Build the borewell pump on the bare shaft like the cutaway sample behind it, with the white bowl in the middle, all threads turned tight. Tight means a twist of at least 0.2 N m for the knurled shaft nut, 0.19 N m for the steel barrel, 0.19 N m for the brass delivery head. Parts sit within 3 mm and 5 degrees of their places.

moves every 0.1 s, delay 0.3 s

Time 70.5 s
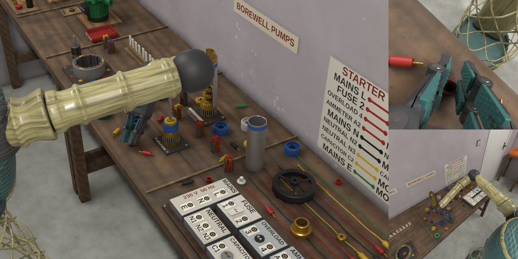C536 R444804652469579447414500551017e497699585

R502461501499508500500e502482482
R504464501499512500500e502484480
R508467501499515500500e503486475
R511468502500517501500
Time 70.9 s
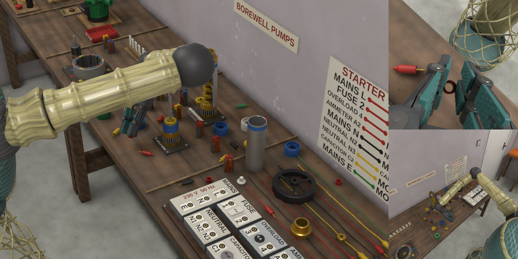C536 R444792652467579448415500553017e497692581

R515470502500518501500
R518473502500518500500
R520475503500518500500
R520476502499519500500
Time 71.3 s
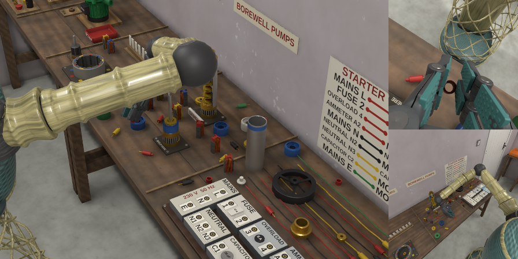C536 R447777652457579456429500570017e498685570

R520476502499519500500
R521475503500518500500
R521474503500518500500e500494473
R522474502500518500500e500496473
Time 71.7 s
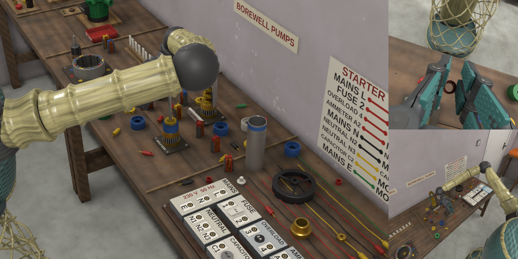C536 R455767653447579468448500585017e499681558

R522474502500518500500
R521475502500516500500
R520480503500514500500
R519488503500511500500
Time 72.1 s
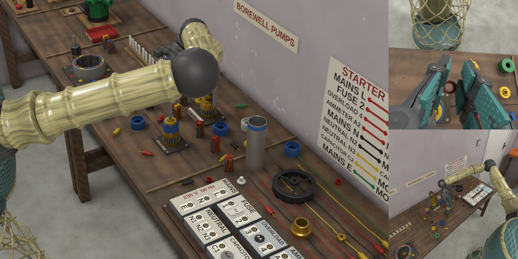C536 R465755654440579486477500597017e498678547

R514497502500507500500
R507508501
R502511500
R500506500
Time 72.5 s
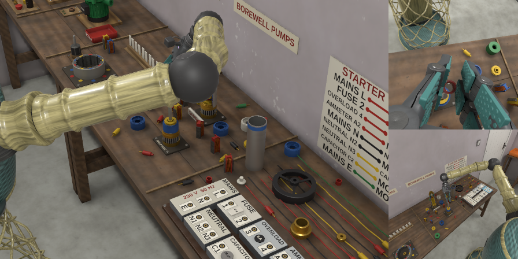C536 R475746655438579499499500600017e497676539

R499501500500500499500
hold
hold
R499505501
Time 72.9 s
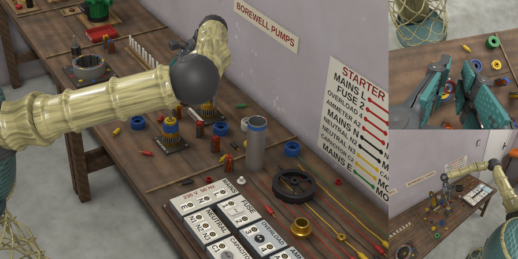C536 R477749655438578501501500600017e498677539

R499511500
R499514500
R499516500
R499522500
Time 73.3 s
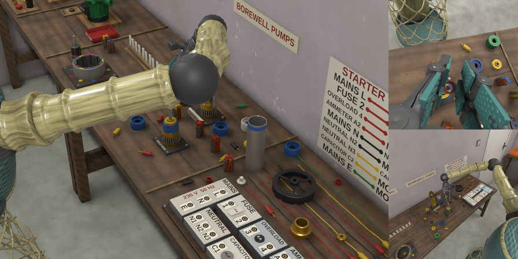C536 R477750655439579501501500600017e498677539

R499529500e504514504
R499536500e505518505
R499538500
R499533500
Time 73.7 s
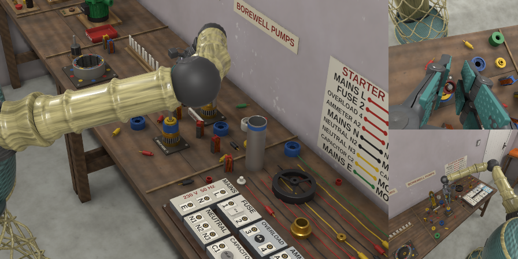C536 R476756655439579501501500600018e499680540

R499525500
R499518500
R500513500
R500507500
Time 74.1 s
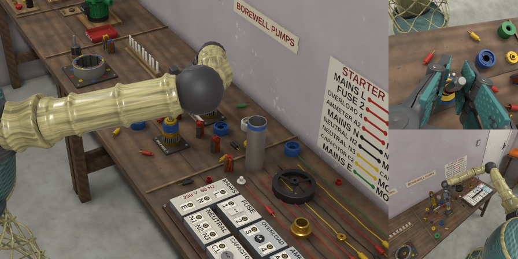C536 R476773655438579501501500600017e501687543

hold
hold
R499502500500500500540
R499502500500500500540
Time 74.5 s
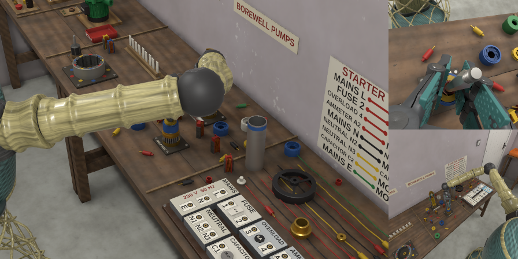C536 R477779655438579501501500600017e501689544

R499501500500500500540
R500499501500500500532
hold
R499499500
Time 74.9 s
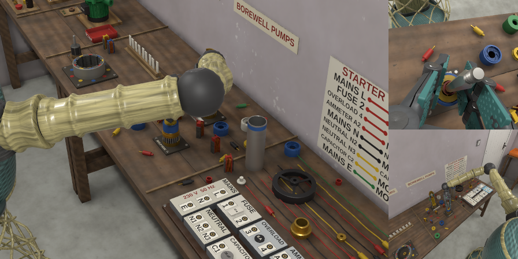C536 R476779655438579501501500600034e501689544

R504495500
R514487500
R523479500
R528474500
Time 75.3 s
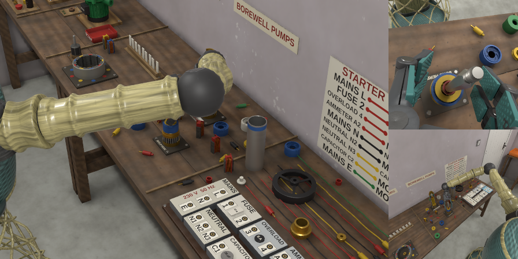C536 R476779655438579501501500600066e501689544

R531477503
R533485506e500500508
R535498511e502508517
R538510516
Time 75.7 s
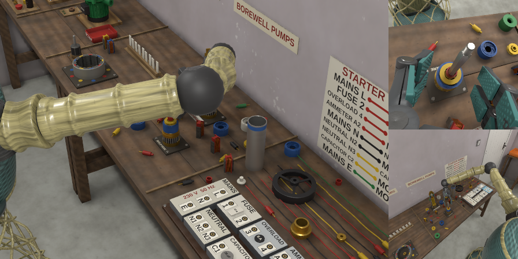C536 R484773655438579501501500600066e501686543

R541516520
R543519522
R542522521
R539525520
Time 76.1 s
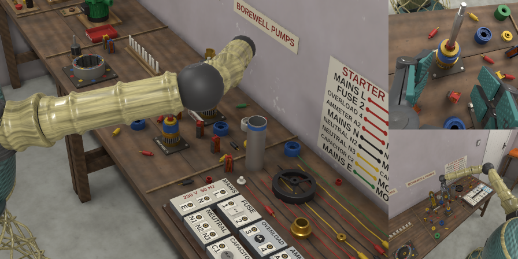C536 R502769659438579501501500600066e501689550

R530529517
R518533512e498525524
R506532507e499521514
R500524503e500514507
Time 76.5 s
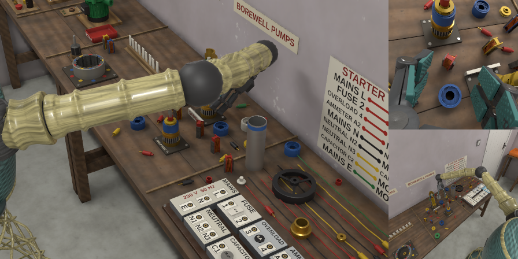C536 R520778668438578501501500600066e501697567

R497514501
R498505500
hold
hold
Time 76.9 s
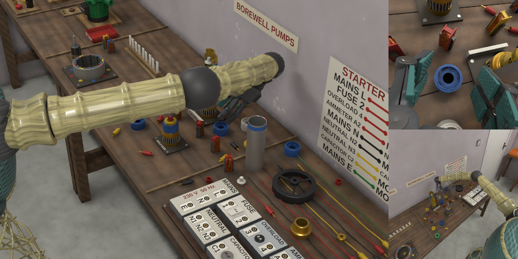C536 R525791671438578501501500600066e500706575

R495507500
R490514500
R489517499
R491516499
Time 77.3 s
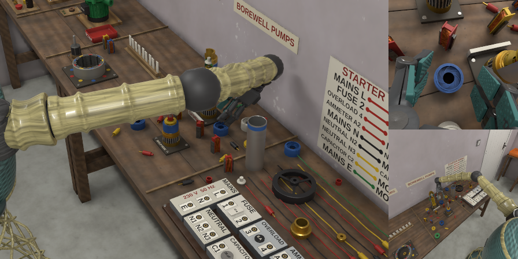C536 R525792671438579501501500600066e500707575

R494514499
R496510500
R498505501
hold
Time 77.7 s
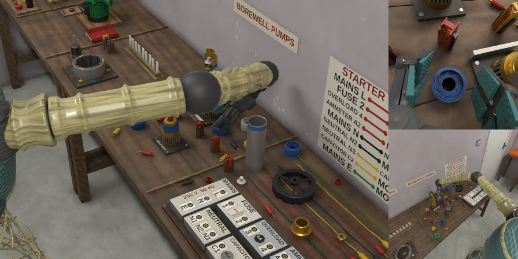C536 R521799671438579501501500600066e501709574

hold
R499499500500500500460
R499500500500500500460
R499500500500500500460
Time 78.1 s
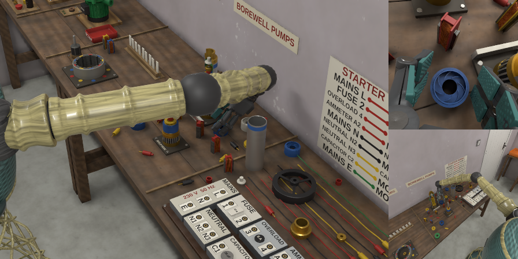C536 R520802671438579501501500600066e501710574

R499500500500500500460
R500498500500500500490
R500489500500500500490
R500477500500500500490
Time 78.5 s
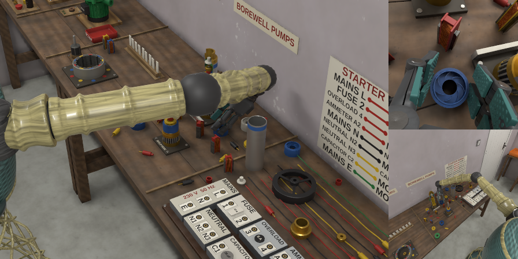C536 R520802671438579501501500600051e501710574

R499466500
R498460500e500481490
R495459499e500481487
R491459497
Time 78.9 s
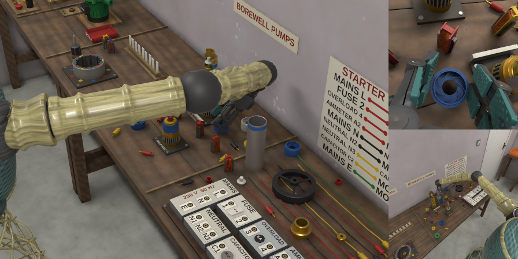C536 R520795671438579501501500600051e501707573

R481460494
R473461490
R468464488
R466467487
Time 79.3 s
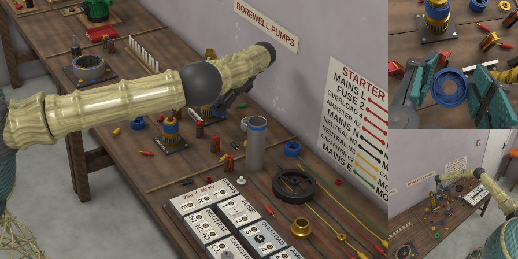C536 R518780670439579501501500600051e501698568

R464468487e498481472
R464468487e497482473
R463467486e497484475
R464468487
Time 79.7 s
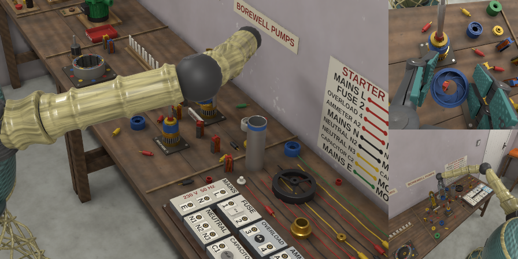C536 R503763665439579501501500600051e500686556

R468471488
R471475490
R475486491
R479497493
